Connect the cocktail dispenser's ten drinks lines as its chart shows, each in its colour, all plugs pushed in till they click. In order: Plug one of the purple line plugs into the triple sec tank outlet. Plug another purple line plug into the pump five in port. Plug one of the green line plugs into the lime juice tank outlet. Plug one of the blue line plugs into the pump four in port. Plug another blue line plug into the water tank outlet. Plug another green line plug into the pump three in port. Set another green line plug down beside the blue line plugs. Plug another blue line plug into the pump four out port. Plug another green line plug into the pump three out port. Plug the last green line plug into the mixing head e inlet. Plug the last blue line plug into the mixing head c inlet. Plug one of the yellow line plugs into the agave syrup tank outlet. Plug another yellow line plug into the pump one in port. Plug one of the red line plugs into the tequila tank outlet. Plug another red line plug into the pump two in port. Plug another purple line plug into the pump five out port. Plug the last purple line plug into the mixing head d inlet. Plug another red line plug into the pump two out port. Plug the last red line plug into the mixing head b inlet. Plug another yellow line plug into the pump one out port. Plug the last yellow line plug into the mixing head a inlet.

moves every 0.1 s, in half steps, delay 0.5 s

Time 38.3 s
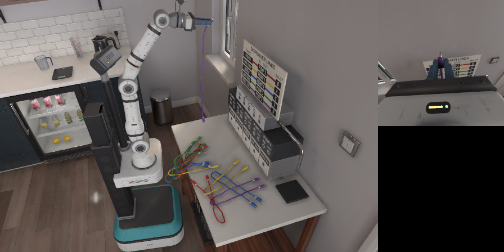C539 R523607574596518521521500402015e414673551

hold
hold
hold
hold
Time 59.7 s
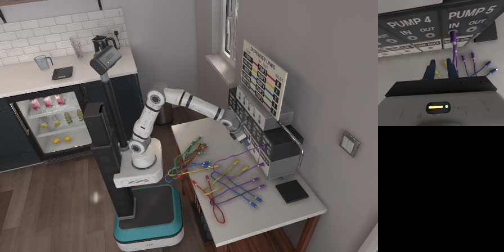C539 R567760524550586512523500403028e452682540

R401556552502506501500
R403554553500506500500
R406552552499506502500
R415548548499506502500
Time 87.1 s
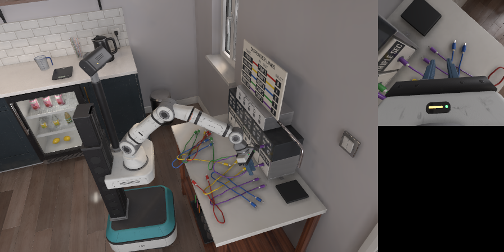C539 R572780483538588470449493414028e465701528

hold
hold
hold
R512522491502500501500
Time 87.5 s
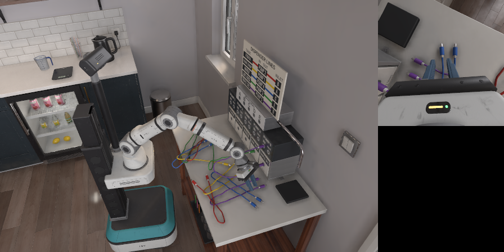C539 R572791469536587467434500425028e469708521

R523544481502498504500
R527560477502498504500
R523550481
R518538485
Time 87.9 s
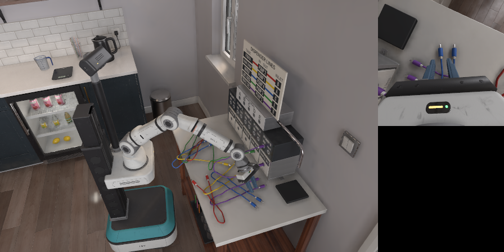C539 R572792468536587467433500426028e470708521

R514532487
R506520494
hold
hold
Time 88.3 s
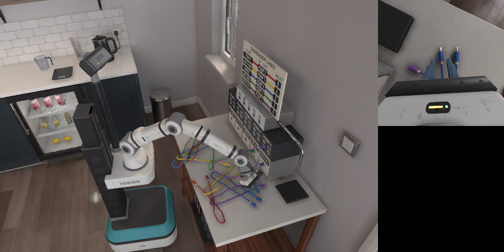C539 R576800465535588468434500425028e474715518

hold
hold
R500498500500500500472
hold
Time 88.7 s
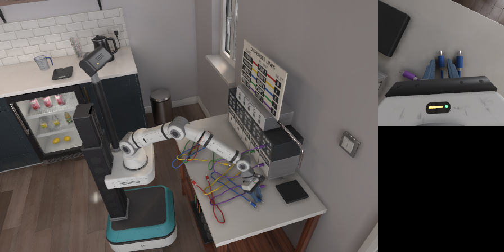C539 R578806463535588468434500425028e478721516

hold
R500500500
hold
hold
R495484504
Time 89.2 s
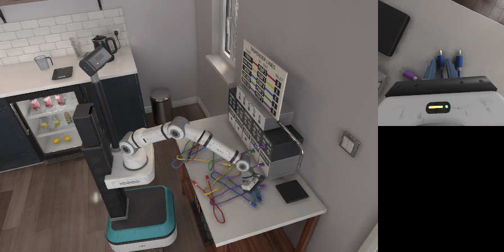C539 R578806463535588468434500425021e478721516

R483454513
R479424516499500497500
R482406508496498495500
R494404494495496493500
R503400483492494491500
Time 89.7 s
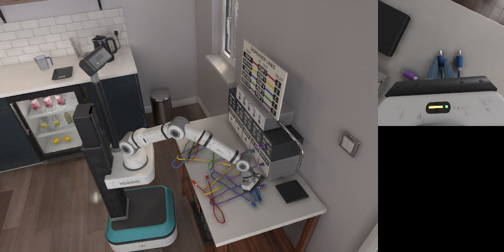C539 R578806463535588468434500425015e478721516

R508398474489494487500
R510400471489494487500
R509400473489494487500
R507400476489496487500
